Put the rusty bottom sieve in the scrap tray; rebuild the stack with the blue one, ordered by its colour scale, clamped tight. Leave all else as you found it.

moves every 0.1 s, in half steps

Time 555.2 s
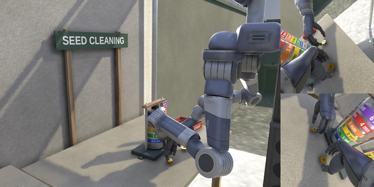C513 R558635539500600500402500482044t515517624i521576626m504576625r487577622l473579609e654580577 L535635507500600500451500413045t515483624i521423626m504424625r487423622l472421609e559599423

hold
hold
L502500499
hold
R501500502
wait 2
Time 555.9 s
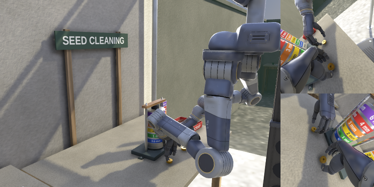C513 R558635540500600500402500482044t515517624i521576626m504576625r487577622l473579609e654580577 L535635507500600500451500413045t515483624i521423626m504424625r487423622l472421609e559599423

hold
R502510499 L500512500
R502522499 L498522501
R502518499 L500518500e521508517
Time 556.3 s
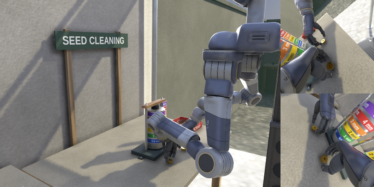C513 R558638540500600500402500482044t515517624i521576626m504576625r487577622l473579609e654581577 L535638507500600500451500413045t515483624i521423626m504424625r487423622l472421609e559599423

Le540512531
Le542512537
Le534508532
Le526506528
